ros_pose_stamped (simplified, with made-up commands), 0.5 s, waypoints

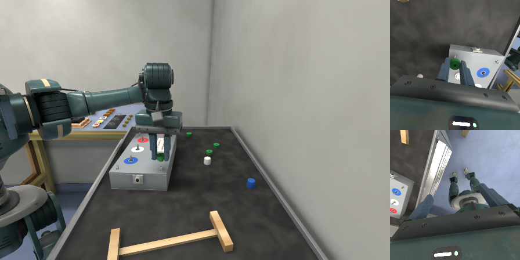R 284 52 1300, 0 0 -100, 0 -100 0, 110. L 374 387 1188, 0 0 -100, -78 -63 0, 23. Base. Camera 778 105 1457, -65 66 -37, 70 71 3
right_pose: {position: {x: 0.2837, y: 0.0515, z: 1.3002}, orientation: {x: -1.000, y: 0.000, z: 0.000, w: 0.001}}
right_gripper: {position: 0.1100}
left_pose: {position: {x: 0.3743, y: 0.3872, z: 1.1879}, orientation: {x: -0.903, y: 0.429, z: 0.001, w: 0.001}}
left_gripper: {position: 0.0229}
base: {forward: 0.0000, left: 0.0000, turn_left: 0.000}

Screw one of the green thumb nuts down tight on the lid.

right_pose: {position: {x: 0.2837, y: 0.0516, z: 1.3002}, orientation: {x: -1.000, y: 0.000, z: 0.000, w: 0.001}}
left_pose: {position: {x: 0.3740, y: 0.3873, z: 1.1596}, orientation: {x: -0.903, y: 0.429, z: 0.001, w: 0.001}}
left_gripper: {position: 0.0121}
base: {forward: 0.0001, left: 0.0001, turn_left: 0.000}
